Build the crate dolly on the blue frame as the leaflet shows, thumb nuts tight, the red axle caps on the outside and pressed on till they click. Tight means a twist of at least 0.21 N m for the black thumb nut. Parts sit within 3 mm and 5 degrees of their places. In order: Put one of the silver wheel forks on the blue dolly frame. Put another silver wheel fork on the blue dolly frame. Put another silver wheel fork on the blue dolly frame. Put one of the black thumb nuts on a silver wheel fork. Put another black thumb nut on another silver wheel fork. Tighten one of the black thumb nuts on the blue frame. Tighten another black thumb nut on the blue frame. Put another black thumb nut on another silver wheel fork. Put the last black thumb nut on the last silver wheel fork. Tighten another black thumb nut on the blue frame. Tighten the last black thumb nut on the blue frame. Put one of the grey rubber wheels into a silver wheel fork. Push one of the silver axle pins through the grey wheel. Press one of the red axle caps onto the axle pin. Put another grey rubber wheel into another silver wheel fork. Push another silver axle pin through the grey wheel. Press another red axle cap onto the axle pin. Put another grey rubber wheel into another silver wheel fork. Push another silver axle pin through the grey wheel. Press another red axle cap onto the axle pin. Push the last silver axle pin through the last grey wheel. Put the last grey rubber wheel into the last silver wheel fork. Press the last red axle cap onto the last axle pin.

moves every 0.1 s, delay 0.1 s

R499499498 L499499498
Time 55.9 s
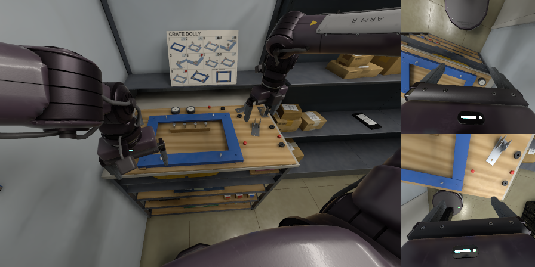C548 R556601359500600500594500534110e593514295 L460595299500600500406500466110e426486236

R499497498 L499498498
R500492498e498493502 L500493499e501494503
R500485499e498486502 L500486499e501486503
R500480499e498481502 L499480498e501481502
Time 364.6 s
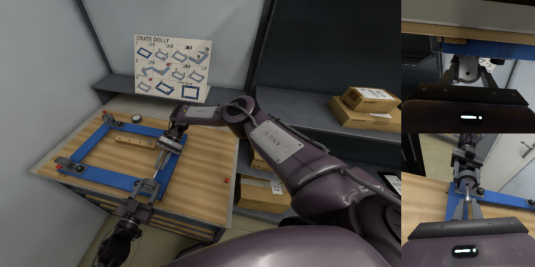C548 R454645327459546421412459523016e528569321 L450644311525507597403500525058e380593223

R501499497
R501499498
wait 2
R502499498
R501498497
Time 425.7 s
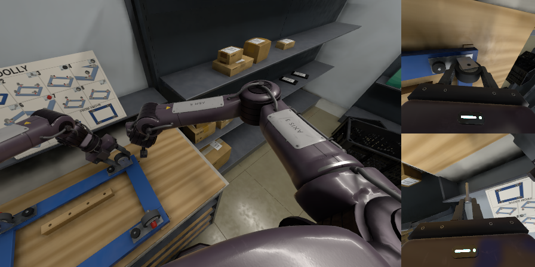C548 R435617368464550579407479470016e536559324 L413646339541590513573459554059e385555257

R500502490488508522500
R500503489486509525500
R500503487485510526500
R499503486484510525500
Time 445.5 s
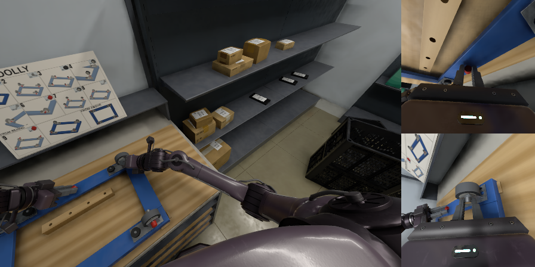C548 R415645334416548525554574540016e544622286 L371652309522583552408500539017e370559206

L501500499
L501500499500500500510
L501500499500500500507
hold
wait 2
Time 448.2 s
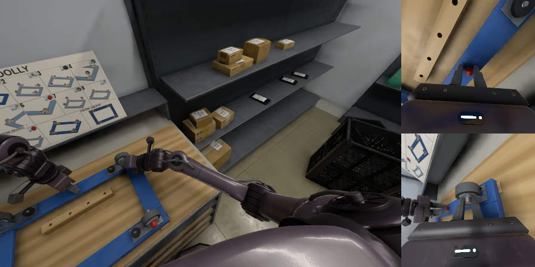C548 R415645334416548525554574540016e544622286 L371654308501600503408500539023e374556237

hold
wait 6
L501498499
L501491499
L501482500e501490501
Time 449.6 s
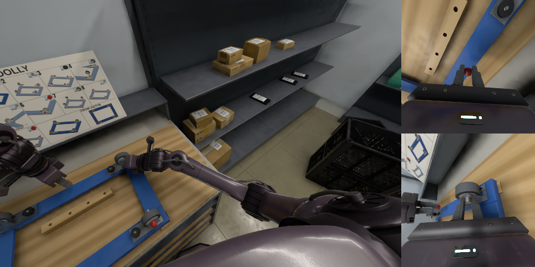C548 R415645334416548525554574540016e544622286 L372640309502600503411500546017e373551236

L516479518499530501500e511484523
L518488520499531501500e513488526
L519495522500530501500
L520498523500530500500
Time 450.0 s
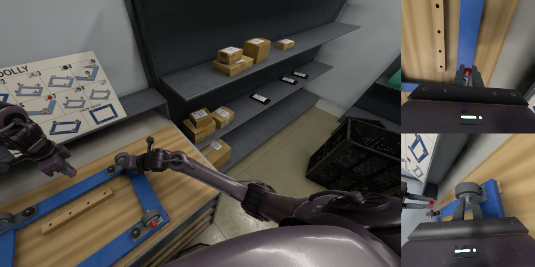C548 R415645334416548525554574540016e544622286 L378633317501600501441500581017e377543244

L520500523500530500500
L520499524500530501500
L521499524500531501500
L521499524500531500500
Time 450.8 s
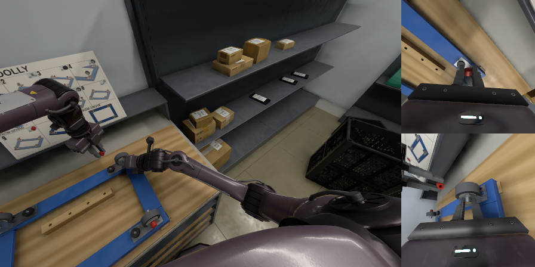C548 R415645334416548525554574540016e544622286 L395633339501600499530501595017e394541266

L518505521500531499500
L517508519500530500500
L513515514500526500500
L509521508500521500500e519522514
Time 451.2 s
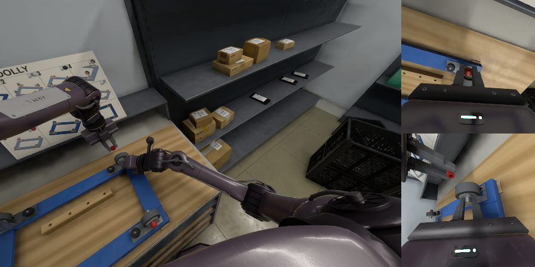C548 R415645334416548525554574540016e544622286 L403636348502600497569501572017e406543276

L504522503501513500500e511524508
Re498499501 L502519499e508518506
L500511498
L501503498500500500500
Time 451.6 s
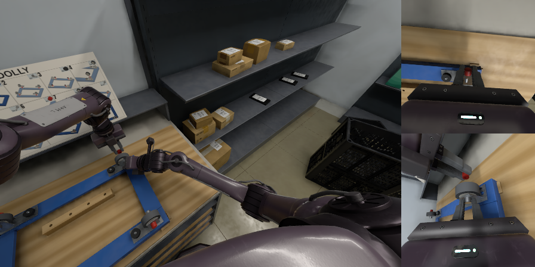C548 R415645334416548525554574540016e544622285 L404646350501600497580501560017e411551280

hold
hold
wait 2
L501499497
L501499496
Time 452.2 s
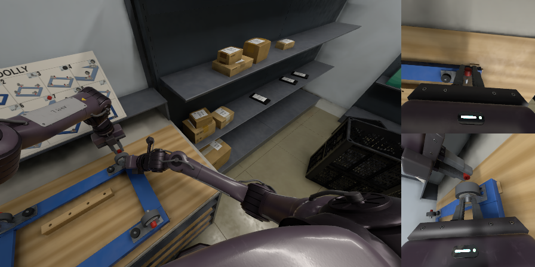C548 R415645334416548525554574540016e544622286 L404646350502600497580500560017e411551280

hold
hold
hold
hold
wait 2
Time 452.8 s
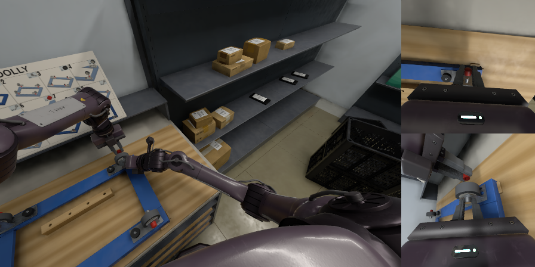C548 R415645334416548525554574540016e544622286 L404646349502600497580500560017e410551279

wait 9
L502500496499500499500
L503500495499501499500
L503499495499501499500
L503498495
L503499495
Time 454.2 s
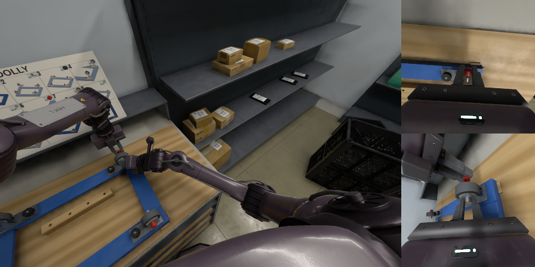C548 R415645334416548525554574540016e544622285 L405646348503600496580500560017e410551279

hold
L502499497
hold
hold
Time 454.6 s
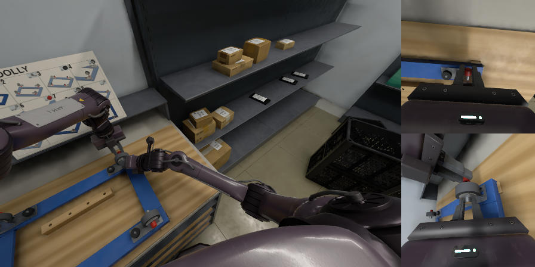C548 R415645334416548525554574540016e544622286 L405646347503600496580500560017e409550278

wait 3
L502499497
L503500496
L502500496
L502500496
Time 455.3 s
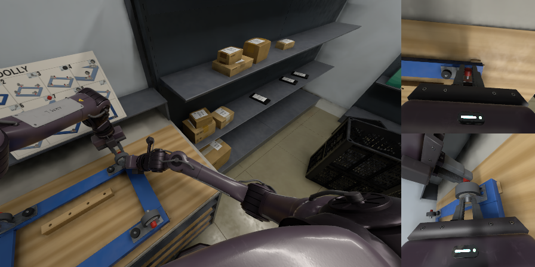C548 R415645334416548525554574540016e544622286 L406646347503600496580500560017e408550278

L503500496
L504500495
L504500494
L503500495
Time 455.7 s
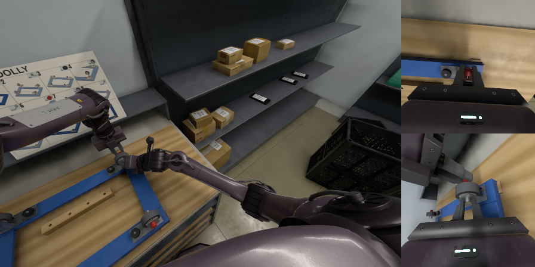C548 R415645333416548525554574540016e544622285 L407646346503600496580500560017e407549277

hold
hold
hold
L502500497
L503500496
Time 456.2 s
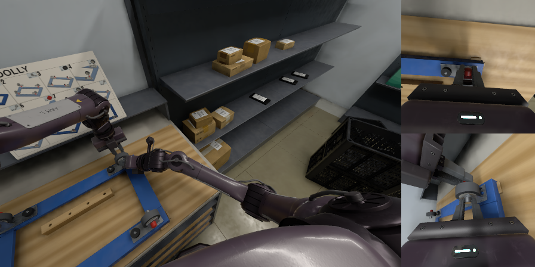C548 R415645334416548525554574540016e544622286 L407646345503600496580500560017e406549277

R500499501 L503500495
R499499503 L504500493
R498499504 L505500492
R497499506 L506500491
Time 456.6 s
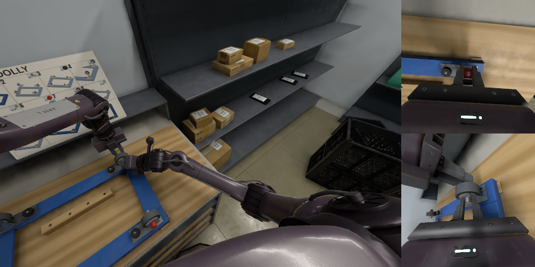C548 R415645333416548524554574540016e544622285 L407646345502600497580500560017e405548276

R496499507 L507501491
R496499508 L508501490
R496499508 L508501490
hold
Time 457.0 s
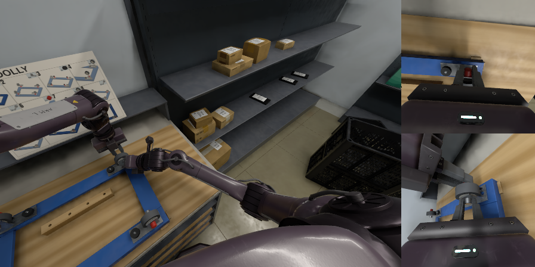C548 R414645333416548523554574540016e543622286 L407645344501600498580500560017e403548275

hold
hold
R497499506 L505501493
R499499504 L504501494
R500499503 L502501496
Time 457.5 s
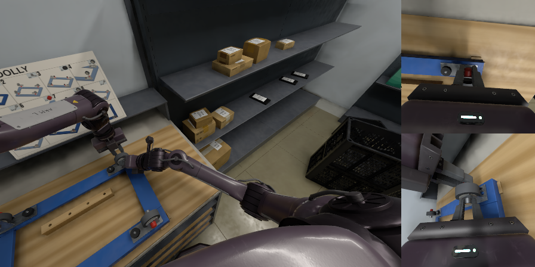C548 R414645334416548524554574540016e543622286 L408645344502600498580500560017e403548275

R501499501 L501501498
R502499499 L499500500
R503499497 L498500502
R504499497
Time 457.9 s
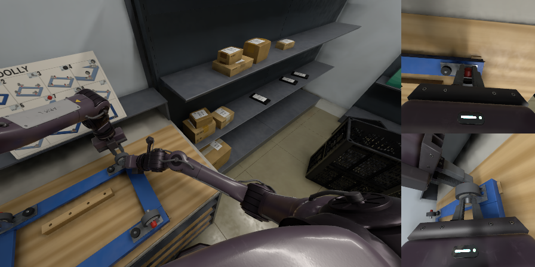C548 R415645334416548525554574540016e544622286 L408646344504600495580500560017e406549276

hold
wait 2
R502499498 L498500501501500501519
R501499499 L499500500
R501499500
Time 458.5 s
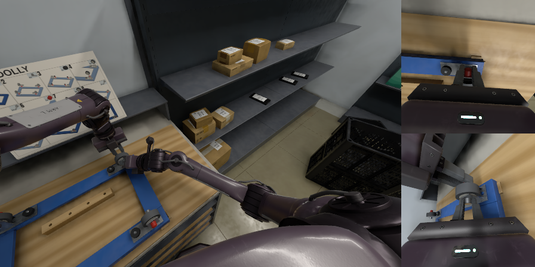C548 R415645334416548525554574540016e544622285 L408646344504600495580500560017e406549277

hold
hold
hold
hold
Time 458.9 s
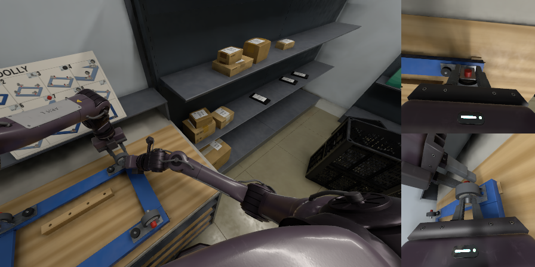C548 R415645334416548525554574540016e544622285 L407646345503600495580500560036e406549277

hold
hold
hold
hold
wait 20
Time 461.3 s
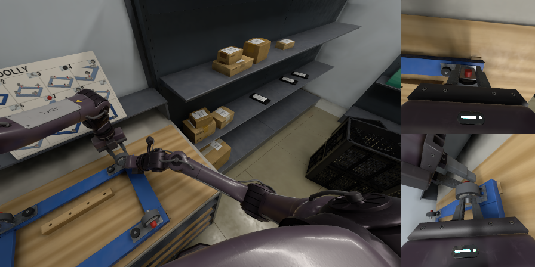C548 R415645334416548525554574540016e544622285 L407646345503600496580500560036e406549277

hold
hold
hold
R501500500500500500519
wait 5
R502498498 L500498499
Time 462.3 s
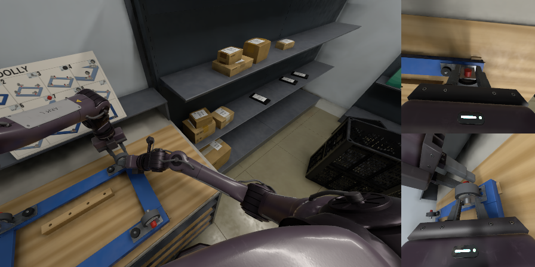C548 R415645334416548525554574540035e544622285 L407646345503600496580500560036e406549277

R507496495 L497490503
R513492491 L495480506501500500500
R514482491 L498467504503500500500
R511472492 L502460500505500500500
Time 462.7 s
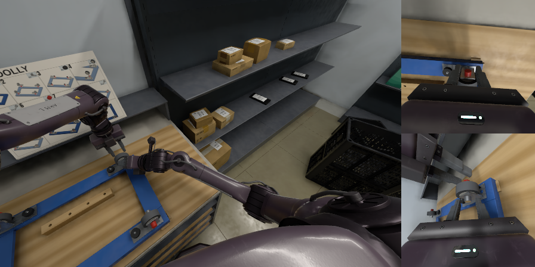C548 R418644332416548525554574540035e547623284 L406642346503600496580500560036e407547277

R506461494 L505462495510499499500
R502455497e493494512 L508469494515499499500
R499456499e489492514 L509474494518499498500
R500462499 L511478494518500498500
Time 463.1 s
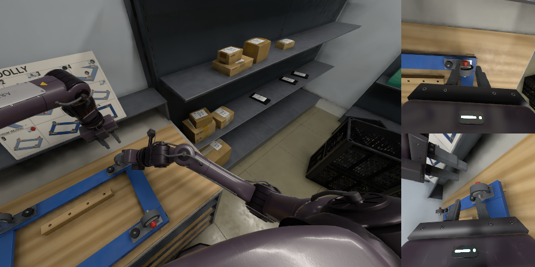C548 R420628330416548525554574540035e547622286 L407626346504599511580490559036e395538266

R501470499 L511480495517500498500
R501479499 L511483496515499498500
R502489500 L508488496512499499500
L506493497508500499500
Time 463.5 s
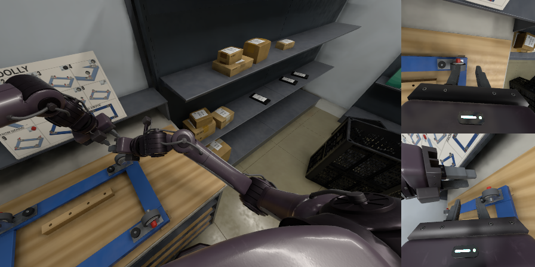C548 R420615330416548525554574540035e543620290 L412618344506593536579473555036e382537250

L503496499504500499500
hold
hold
R501499499
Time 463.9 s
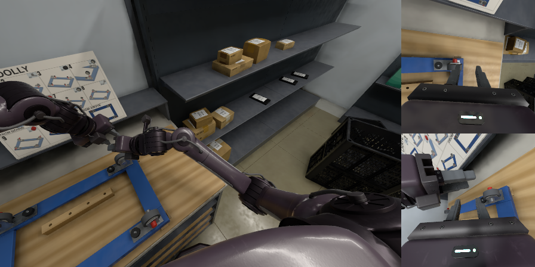C548 R420614330416548525554574540035e543620290 L413616344507590543578468553036e380538246

hold
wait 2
L502499500
hold
hold
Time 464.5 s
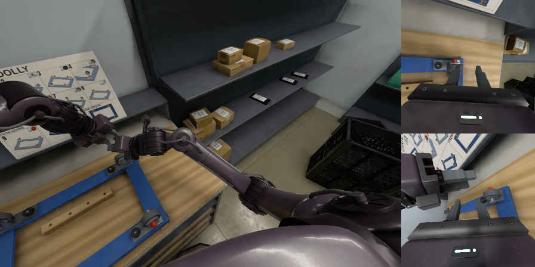C548 R420614330416548525554574540035e543620290 L413616344507590543578468553036e380538246

hold
hold
hold
hold
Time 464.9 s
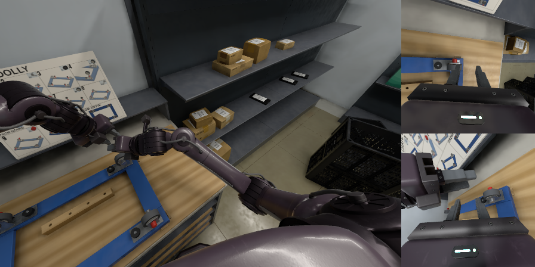C548 R420614330416548525554574540035e543620290 L413616344507590543578468553036e380538246

hold
hold
hold
hold
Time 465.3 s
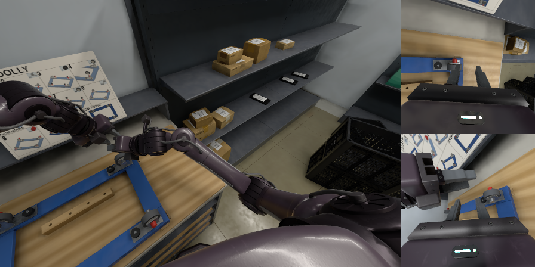C548 R420614330416548525554574540035e543620290 L413616344507590543578468553036e380538246

done
